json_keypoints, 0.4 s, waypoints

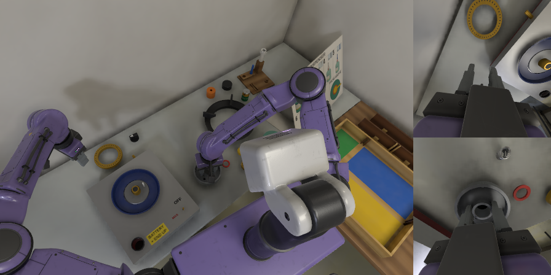R 371 -80 33, 0 0 -100, -26 -96 0, 41. L 565 316 171, 0 0 -100, -84 -54 0, 34. Base. Camera 48 157 950, 43 -29 -86, -49 -87 5
{"right": {"points": [370.7, -79.6, 153.1, 379.2, -50.4, 33.1, 363.2, -109.0, 33.1]}, "left": {"points": [564.9, 316.6, 290.6, 541.9, 301.8, 170.7, 587.2, 331.1, 170.5]}, "base": [0.0, 0.0, 0.000]}

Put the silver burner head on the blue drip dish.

{"right": {"points": [370.6, -77.5, 171.0, 373.9, -67.6, 51.0, 368.4, -87.5, 51.0]}, "left": {"points": [564.9, 316.4, 290.8, 541.9, 301.7, 170.9, 587.1, 331.0, 170.8]}, "base": [-0.1, 0.0, -0.001]}
